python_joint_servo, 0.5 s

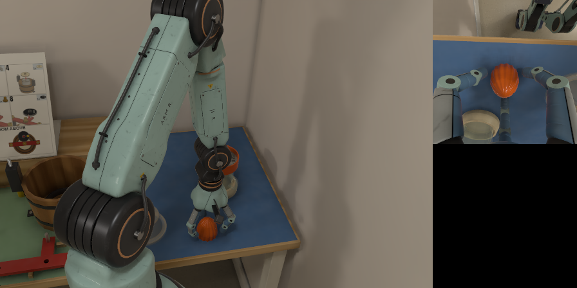R joints 42 36 133 42 8 -145, 226 -239 38, -1 0 -100, 47 88 0, 69, tips 0 -43 146, 37 21 147, -37 22 146. Torso joints 272. Base. Camera -492 -40 879, 77 -22 -60, -23 -97 6
arm.servo_j([0.736, 0.631, 2.313, 0.727, 0.136, -2.535])
arm.gripper.move(0.069)
arm.move_thumb(0.000, -0.043, 0.146)
arm.move_index(0.037, 0.021, 0.147)
arm.move_middle(-0.037, 0.022, 0.146)
torso.move(0.272)
base.move(0.000, 0.000, 0.000)

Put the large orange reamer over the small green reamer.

arm.servo_j([0.734, 0.645, 2.310, 0.806, 0.125, -2.613])
arm.gripper.move(0.056)
arm.move_thumb(0.000, -0.034, 0.146)
arm.move_index(0.029, 0.017, 0.147)
arm.move_middle(-0.029, 0.017, 0.146)
